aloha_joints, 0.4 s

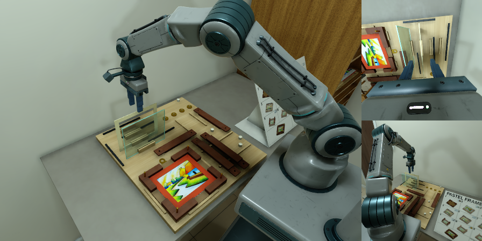R joints -34 49 -31 77 26 62 97, 649 172 210, 0 0 -100, 99 -13 0, 45. Torso joints 592. Base. Camera 61 612 731, 49 -60 -63, -75 -66 4
[-0.596, 0.848, -0.538, 1.337, 0.455, 1.080, 1.694, 0.41, 0.592, 0.000, 0.000, 0.000]

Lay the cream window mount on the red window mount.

[-0.590, 0.869, -0.528, 1.342, 0.463, 1.053, 1.688, 0.41, 0.592, 0.000, 0.000, 0.000]
